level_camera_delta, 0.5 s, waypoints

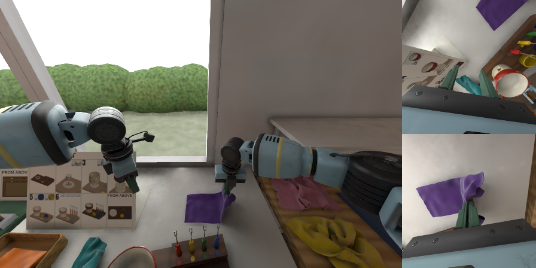R 108 473 374, -1 100 0, 100 1 -1, 3. L -215 338 300, 0 100 9, 54 8 -84, 48. Base. Head 0 29. Camera 577, 0 48 88, 100 0 0

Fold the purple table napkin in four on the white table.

R450500500500500500503 L494498496 B500500500 E501500
